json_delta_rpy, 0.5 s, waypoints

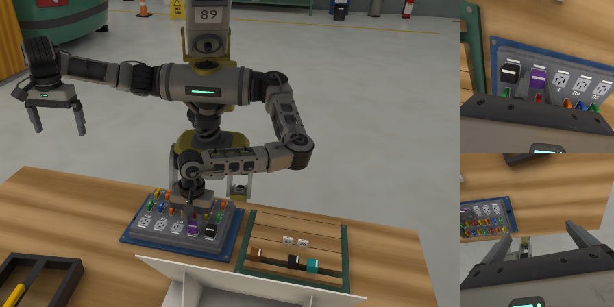R 399 -330 315, 0 0 -100, 0 -100 0, 110. L 449 28 59, 1 0 -100, -11 -99 0, 27. Base. Camera 1177 208 790, -83 -9 -55, -12 99 1

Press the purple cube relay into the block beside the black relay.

{"right": {"position": {"x": 1.0, "y": 0.0, "z": 0.0}, "rotation": {"roll": 0.0, "pitch": 0.1, "yaw": 0.0}}, "left": {"position": {"x": -0.3, "y": 1.0, "z": -1.8}, "rotation": {"roll": 0.0, "pitch": 0.1, "yaw": 0.0}, "grip": 0.37}}
